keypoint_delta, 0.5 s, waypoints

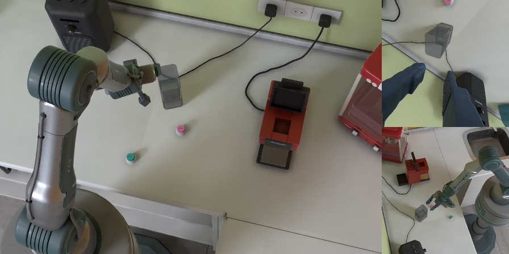R -208 1647 777, 6 86 50, -98 14 -12, 39. Camera 1931, -4 94 35, 100 4 0

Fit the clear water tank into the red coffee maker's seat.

R555601503446472547459456541
